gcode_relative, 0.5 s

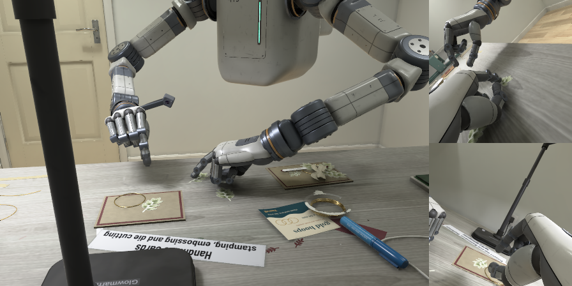R 501 56 62, 34 67 -66, 48 48 74, 7, tips 15 30 124, 16 62 126, 6 43 75, -10 41 66, -21 39 60. L 409 165 -14, 12 -30 -95, -37 87 -32, 0, tips 33 -78 95, 29 -111 121, 6 -41 64, -10 -38 59, -22 -37 55. Camera 904 551 296, -73 -60 -32, -63 78 -2

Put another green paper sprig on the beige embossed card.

T1 G91 G1 X-64.2 Y-48.1 Z4.4 A2.8 B-11.3 C2.5 S7.7
T2 G91 G1 X-24.3 Y-34.3 Z-0.3 A-0.3 B0.2 C14.4 S0.0
T2 M100 (index) 0.6 1.1 -0.1
